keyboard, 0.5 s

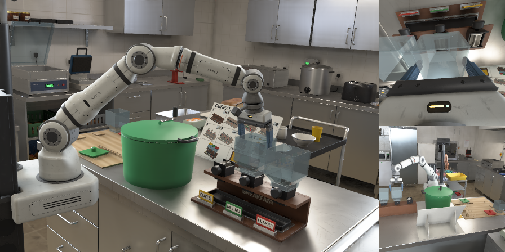R 253 375 1295, 16 98 15, -71 1 70, 104. Base. Camera 641, 1 25 97, 100 -5 0

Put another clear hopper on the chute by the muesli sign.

> a1 f7 s1 x10
